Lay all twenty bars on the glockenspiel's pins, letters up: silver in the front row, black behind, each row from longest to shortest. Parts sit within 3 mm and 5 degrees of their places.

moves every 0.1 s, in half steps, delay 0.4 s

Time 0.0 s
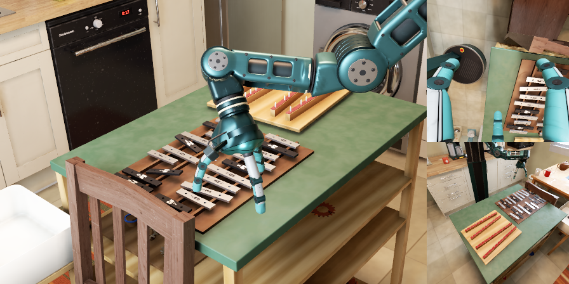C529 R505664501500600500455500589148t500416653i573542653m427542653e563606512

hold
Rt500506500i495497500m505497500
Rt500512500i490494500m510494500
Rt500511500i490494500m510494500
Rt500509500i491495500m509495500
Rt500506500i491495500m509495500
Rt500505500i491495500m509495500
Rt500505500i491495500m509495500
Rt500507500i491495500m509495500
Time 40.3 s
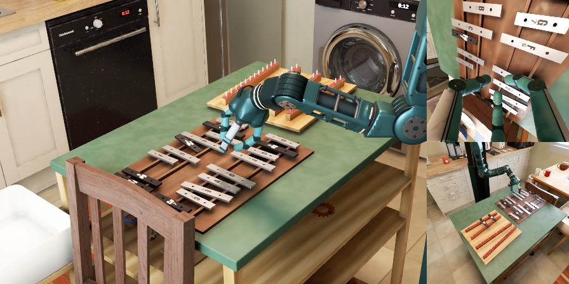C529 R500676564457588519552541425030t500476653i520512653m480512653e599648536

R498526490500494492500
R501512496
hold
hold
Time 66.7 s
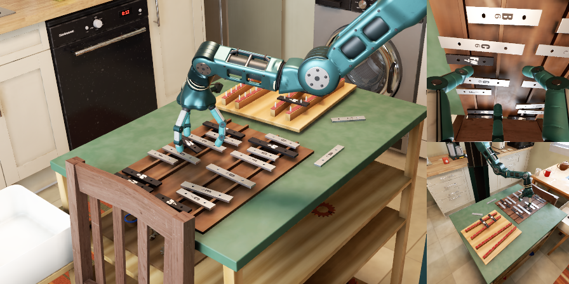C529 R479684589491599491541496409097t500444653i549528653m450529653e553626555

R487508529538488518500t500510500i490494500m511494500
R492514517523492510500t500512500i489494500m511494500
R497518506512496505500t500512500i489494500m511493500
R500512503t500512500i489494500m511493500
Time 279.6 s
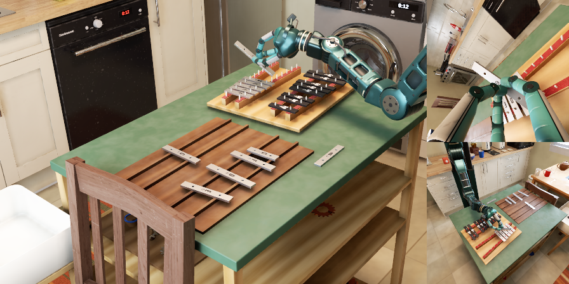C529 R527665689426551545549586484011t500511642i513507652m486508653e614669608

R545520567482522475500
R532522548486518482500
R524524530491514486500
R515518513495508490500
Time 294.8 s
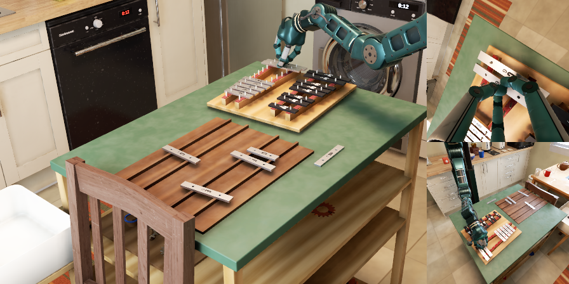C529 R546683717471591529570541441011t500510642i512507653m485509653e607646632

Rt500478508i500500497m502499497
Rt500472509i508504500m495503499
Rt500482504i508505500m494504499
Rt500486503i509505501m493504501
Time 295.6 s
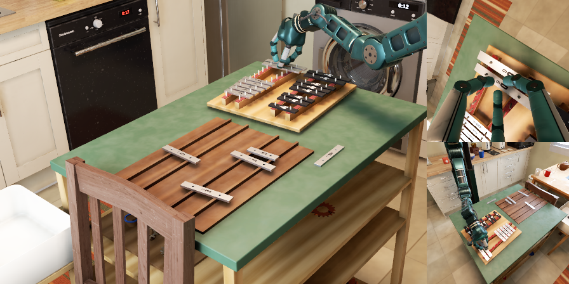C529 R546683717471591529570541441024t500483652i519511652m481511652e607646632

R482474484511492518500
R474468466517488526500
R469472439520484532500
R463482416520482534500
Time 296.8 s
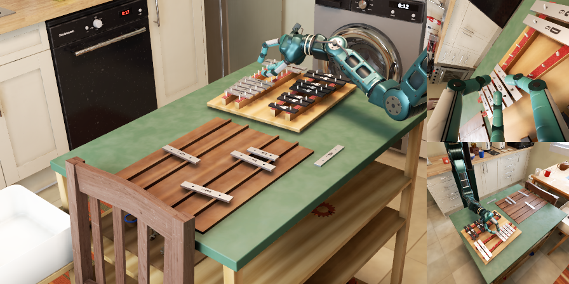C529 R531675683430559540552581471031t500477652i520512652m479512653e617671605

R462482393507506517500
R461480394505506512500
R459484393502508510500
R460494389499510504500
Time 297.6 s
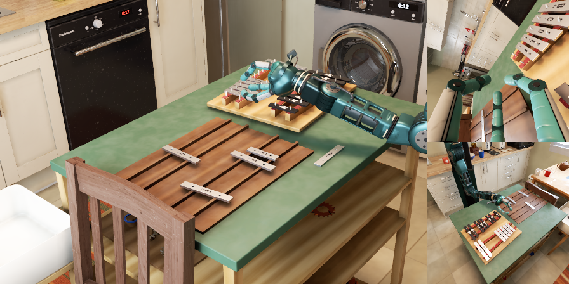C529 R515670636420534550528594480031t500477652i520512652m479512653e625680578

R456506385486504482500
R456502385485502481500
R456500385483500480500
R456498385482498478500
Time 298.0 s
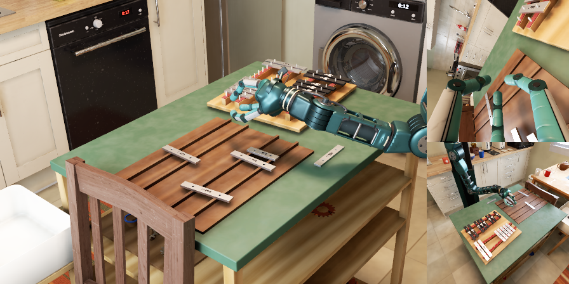C529 R508674614425542552532591473031t500477652i520512652m479512653e621680573

R457498386482496478500
R457498386482494475500
R456500388482494475500
R459506393482492473500
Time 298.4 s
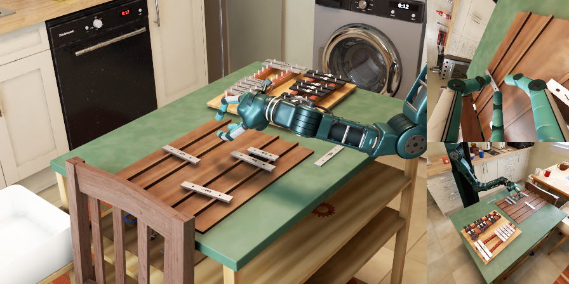C529 R498675585435559547545580462031t500477652i520512652m479512653e607675565

R467516405482492473500
R479528427483492474500
R490538448487494475500
R500536467491496481500
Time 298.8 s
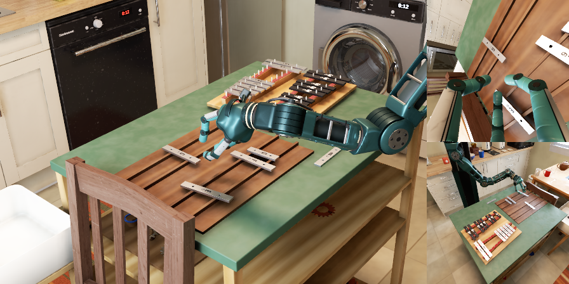C529 R490675563444573538558568455031t500477652i520512652m479512653e592665554

R503528484495498488500
R503516494
R501504499499500499500
hold
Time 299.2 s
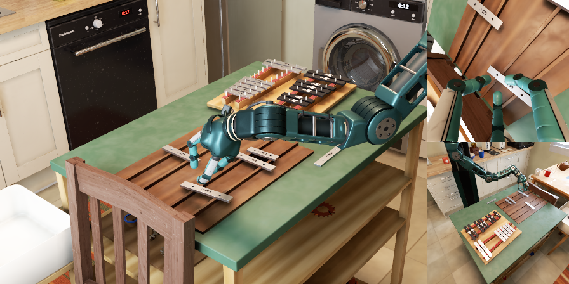C529 R485683545460588526573548451031t500477652i520512652m479512653e582654547

hold
R500512503
R500524503
R501526501
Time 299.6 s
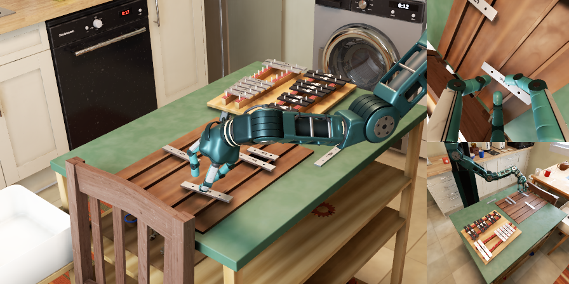C529 R486686544463590524575544451031t500477652i520512652m479512653e580652546

R501518501
R500510500
hold
hold
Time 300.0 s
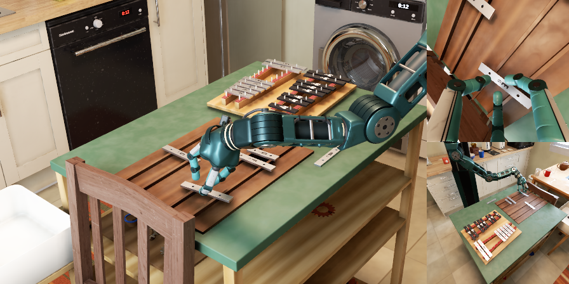C529 R486689544464590524575543451031t500477652i520512652m479512653e581653547

hold
Rt500504500i496498500m505497500
hold
Rt500504500i496498500m505497500
Rt500504500i496498500m505497499
Rt500504500i496498500m505497499
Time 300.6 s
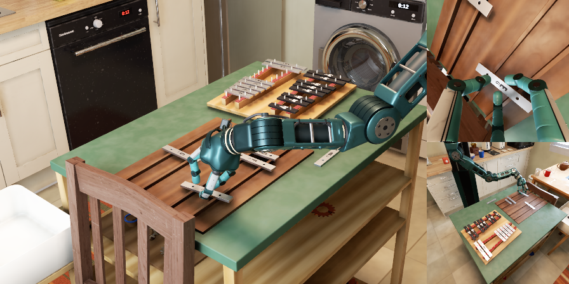C529 R486691544463590524575544451031t500477652i520512652m479512653e581653547

Rt500504500i496498500m502499500
R501500501500502500500t500504500i501500500m499500500
Rt500504500
R500502500500500500500t500504501
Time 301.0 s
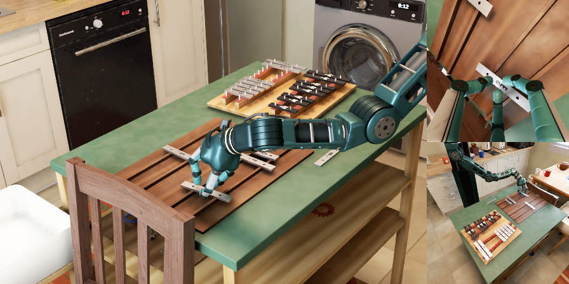C529 R486691544463590524575544451021t500481652i516510652m484509653e581653547

Rt500504500
Rt500505500
Rt500506500
Rt500505500
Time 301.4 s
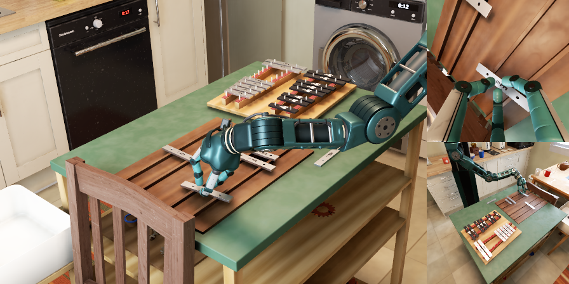C529 R486691544463590524575544450015t500486652i515509653m486508652e581653547

Rt500502499i496498499m503498499
Rt500507495i487493494m512493494
Rt500512493i481489490m519489490
Rt500511493i482489489m519489489
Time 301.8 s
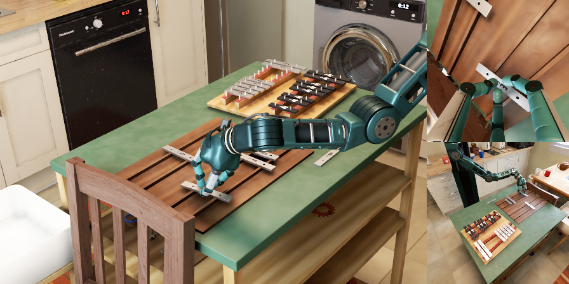C529 R486691544463590524575544450013t500492653i516509653m485509652e581653547

Rt500507495i481489488m520489488
Rt500504497i480488487m520488487
Ri479488486m521488486
Rt500502499i478487486m522487485
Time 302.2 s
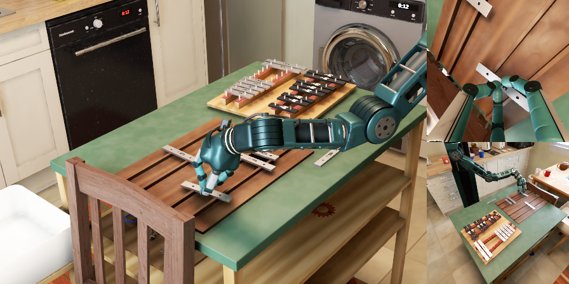C529 R486691544463590524575544450005t500500649i514508652m486508652e581653547

Rt500502499i477487485m523487485
Rt500502499i476486484m524486484
Rt500502499i475486483m525485483
Rm525485482
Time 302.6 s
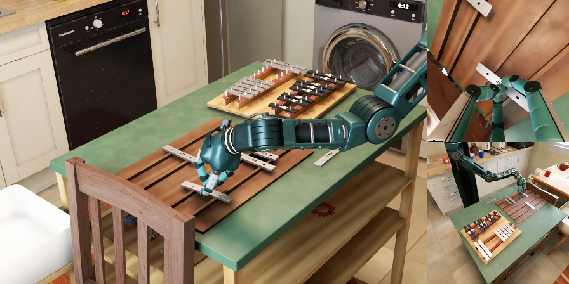C529 R486691544463590524575544450010t500507644i514508652m487508652e581653547

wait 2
R497484503500500506500
R496464507501502511500
R498444517501504517500
R502432531503506521500
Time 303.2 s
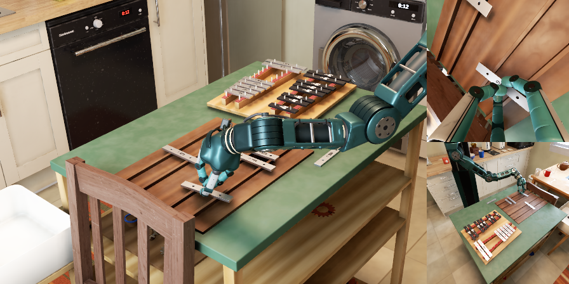C529 R486691544463590524575544450011t500510643i514508652m487508652e581653547

R512430559506510527500
R526440585509514529500
R535460604511514529500
R538476613513514528500
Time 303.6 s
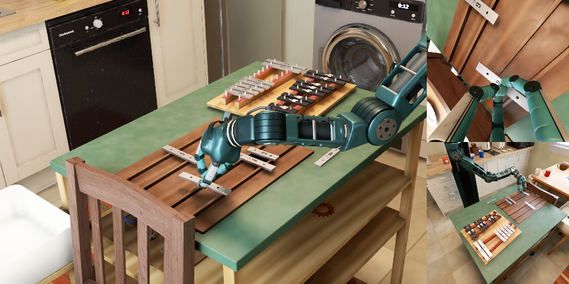C529 R485684546457587525571549449011t500510643i514508652m487508652e583655547

R541484615516512528500
R540486614518508527500
R540488614521504527500
R541488615523502526500
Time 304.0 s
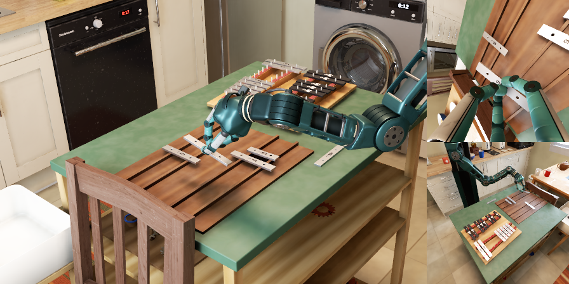C529 R488672560444577532557563447011t500510643i514508652m487508652e590664554

R541490615525500523500
R544492615528496520500
R544494615526492516500
R544494612525490511500
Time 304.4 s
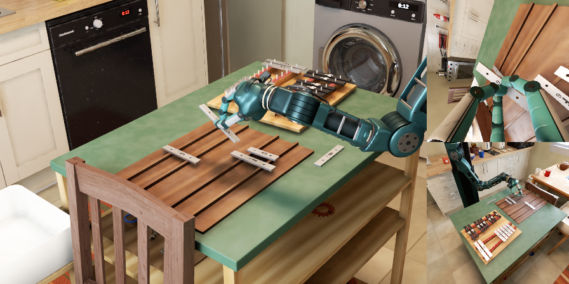C529 R498667588431557545536581454011t500510643i514508652m487508652e604673564

R539496606523488504500
R535498596518488500500
R530498595514488496500
R529504596509486490500
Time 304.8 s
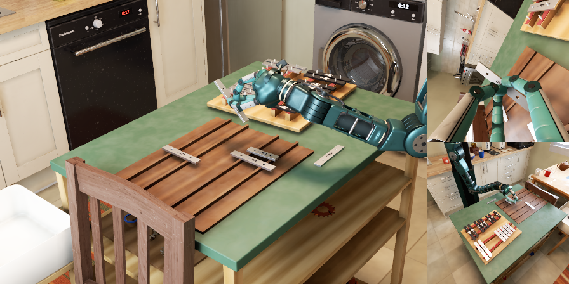C529 R507665613423537552525592471011t500510643i514508652m487508652e619679573

R528500598505488486500
R525500595502490483500
R526506596499492480500
R529506605495496476500
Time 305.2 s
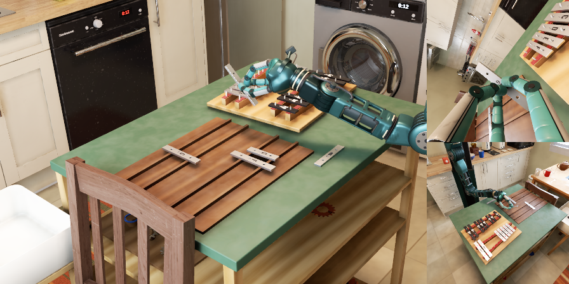C529 R514664635418530549526595486011t500510643i514508652m487508652e625680578

R531508612491500471500
R534510614486504468500
R537512614483508468500
R538514613478512467500
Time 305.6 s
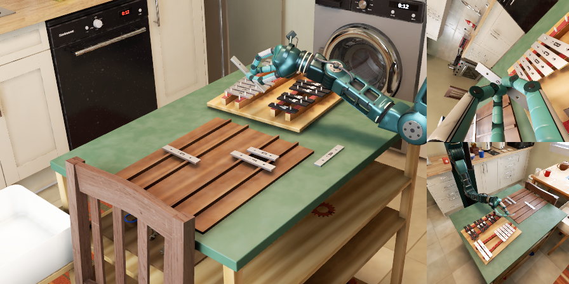C529 R520665656418539543539592491011t500510643i514508652m487508652e621678588

R538516607478516467500
R538516599477520469500
R536520586477522471500
R532524569479522476500
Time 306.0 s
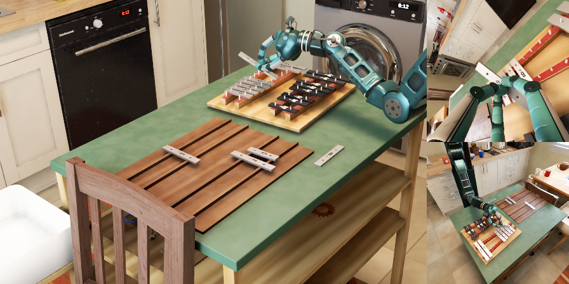C529 R527667678428557540556581483011t500510643i514508652m487508652e615670605

R527528551483518480500
R522526533488514484500
R514520518491510489500
R506510508495504493500
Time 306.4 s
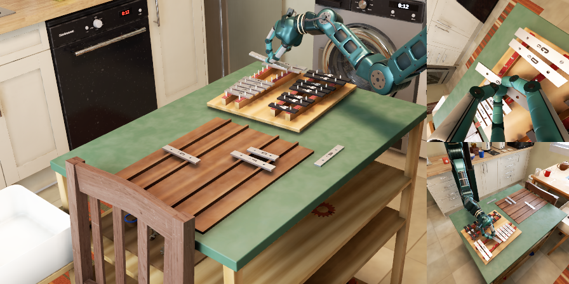C529 R537673703452581534570559460011t500510643i514508652m487508652e609658622

hold
hold
R499504499499500499500
R500508500
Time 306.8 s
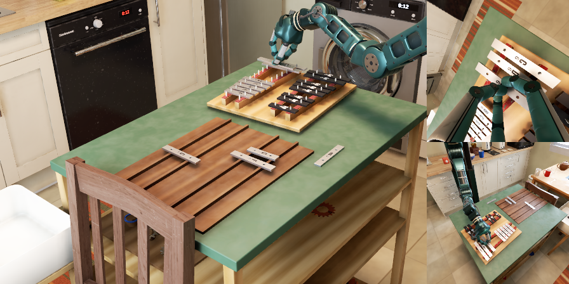C529 R542679711466589529572545447011t500510643i514508652m487508652e607650628

R500508500500500497500
R500508500
R500510500
R500512500
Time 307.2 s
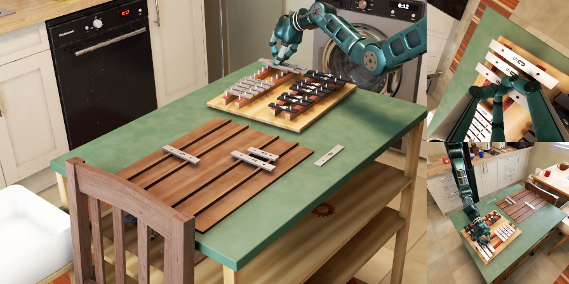C529 R542679711467590529572543446011t500510643i514508652m487508652e606649629

R500512500
R500510500
R500506500
hold
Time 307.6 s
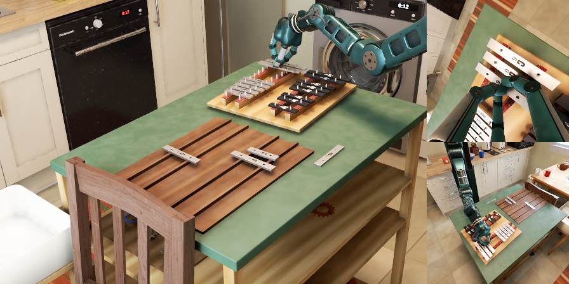C529 R542681711468591528573542446011t500510643i514508652m487508652e606649629

hold
Rm525486483
R500500500t500491505i482489488m518490488
Rt500480508i495497496m504497496
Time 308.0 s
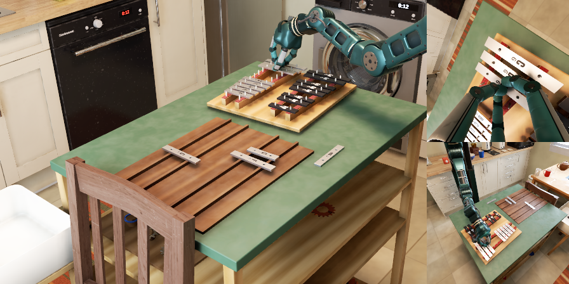C529 R542684711468591528573542446011t500510643i514508652m487508652e606649629

Rt500472509i505503500m494503500
Rt500476506i506504500m493504500
Rt500484503i507504501m492505501
Rt500493500i504502501m496502501
Rt500497500
R500498500500498503500
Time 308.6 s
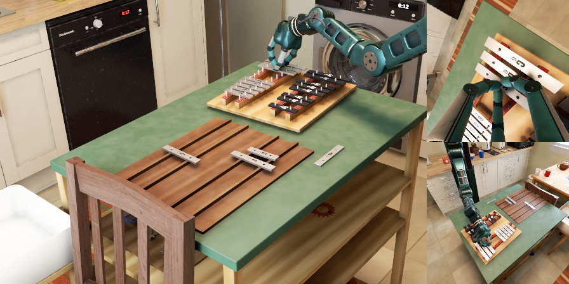C529 R542684711468591528573542446010t500493650i514508651m486508651e606649629

R497488497503496508500t500499500i502501501
R492476490511494515500
R489470471515490525500i499500500
R485472448520486534500i499500500
